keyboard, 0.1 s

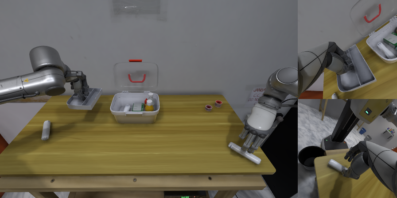R 373 456 331, 0 100 0, -71 0 -70, 38, tips 14 24 134, 25 78 136, 7 78 135, -11 44 71. L -290 381 527, 0 100 0, -1 0 -100, 0, tips 17 -42 134, 26 -56 135, 7 -58 135, -12 -47 60. Base. Head 5 37. Camera 1274, 0 60 80, 100 0 0

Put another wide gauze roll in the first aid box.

R> a2 f11 x1
